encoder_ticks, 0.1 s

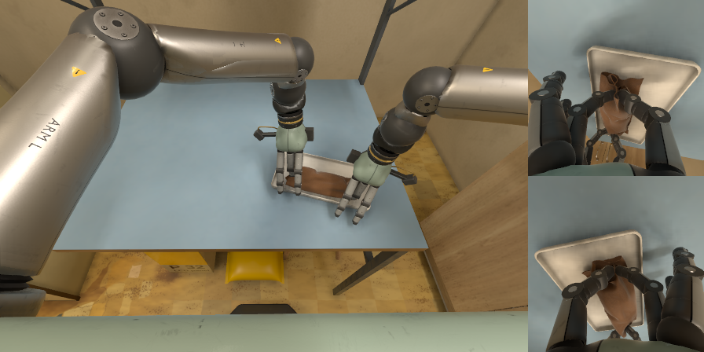R joints 104 53 -116 117 -69 4 -4, 459 -245 27, -1 10 -100, -92 40 4, 0, tips 0 -11 144, 23 85 142, 0 6 145, -23 84 142. L joints 100 -6 -116 65 -65 37 -31, 518 -91 41, -26 -14 -95, 93 -28 -22, 0, tips 0 11 143, 23 -78 145, 0 -6 144, -23 -77 145. Torso joints 681. Base. Camera 128 -3 576, 57 0 -82, -1 -100 0
3230,2647,733,3380,1267,2089,2007,0,0,-11,144,23,85,142,0,6,145,-23,84,142,3186,1981,730,2792,1307,2467,1696,0,0,11,143,23,-78,145,0,-6,144,-23,-77,145,681,0,0,2048

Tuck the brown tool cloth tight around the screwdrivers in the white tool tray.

3231,2647,733,3375,1267,2092,1998,0,0,-2,139,23,91,138,0,-8,136,-23,89,139,3186,1981,730,2792,1307,2467,1696,0,0,-12,130,23,-78,145,0,26,123,-23,-78,145,681,0,0,2048
